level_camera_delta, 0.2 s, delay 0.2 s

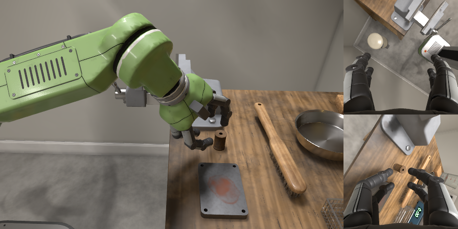R 77 351 446, 48 79 38, 61 -62 49, 32, tips 18 -24 146, 18 24 147, -18 23 147, -18 -23 147. L -38 160 824, 12 98 -17, -83 1 -55, 126, tips 18 74 147, 18 -74 147, -18 -74 147, -18 74 147. Camera 1330, 1 59 81, 100 -1 0

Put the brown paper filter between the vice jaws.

R504508504500500500501t500500500i500500500m500500500r500500500 L500500500500500500500
